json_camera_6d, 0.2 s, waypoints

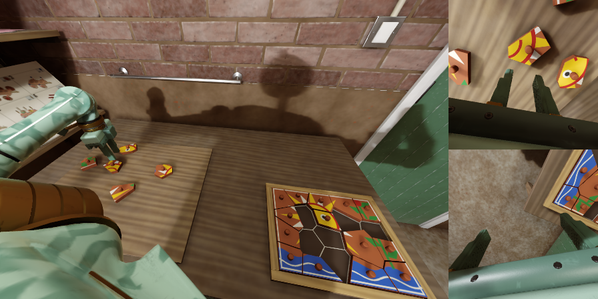R 469 258 143, 0 74 67, -48 -59 65, 110. L -429 16 580, 2 74 67, -18 -66 73, 32. Base. Head 37 42. Camera 1287, 0 -74 -67
{"right": {"position": [0.469, 0.258, 0.143], "rotation": [-0.880, 0.320, -0.352, -0.476, -0.594, 0.649], "gripper": 0.110}, "left": {"position": [-0.429, 0.016, 0.580], "rotation": [-0.983, 0.135, -0.123, -0.182, -0.655, 0.733], "gripper": 0.032}, "base": [0.000, 0.000, 0.000], "head": [0.645, 0.731]}

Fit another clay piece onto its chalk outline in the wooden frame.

{"right": {"position": [0.470, 0.258, 0.143], "rotation": [-0.880, 0.320, -0.352, -0.476, -0.594, 0.649], "gripper": 0.110}, "left": {"position": [-0.428, 0.015, 0.580], "rotation": [-0.983, 0.135, -0.124, -0.182, -0.656, 0.733], "gripper": 0.032}, "base": [-0.018, 0.018, 0.000], "head": [0.644, 0.731]}
